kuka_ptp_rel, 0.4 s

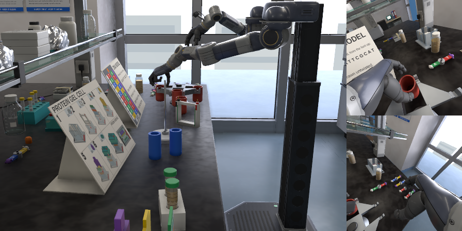R joints 85 83 -65 122 52 -99 90, 428 -407 309, 32 6 -95, 48 -87 10, 73, tips 15 2 124, 24 90 125, 6 91 125, -10 40 66, -22 39 59. L joints -28 74 -78 34 37 -49 78, 599 -266 110, 7 -32 -95, -99 6 -9, 65, tips 15 -6 125, 23 -87 126, 6 -87 126, -10 -41 65, -22 -39 59. Torso joints 640. Base. Camera 434 1859 545, 4 -96 -28, -100 -4 0

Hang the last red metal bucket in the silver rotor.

R: PTP_REL {A1 -3.55, A2 -0.76, A3 -2.20, A4 2.46, A5 -1.96, A6 -1.78, A7 4.06}
R: GRIP(73.3)
L: PTP_REL {A1 5.01, A2 6.85, A3 0.71, A4 9.50, A5 0.97, A6 -14.20, A7 5.79}
L: GRIP(58.4)
L: SET_thumb({thumb_x 0.1, thumb_y -0.2, thumb_z 0.0})
L: SET_index({index_x 0.0, index_y -0.3, index_z -1.0})
L: SET_middle({middle_x 0.0, middle_y 0.3, middle_z 0.5})
L: SET_ring({ring_x 0.0, ring_y 0.2, ring_z -1.4})
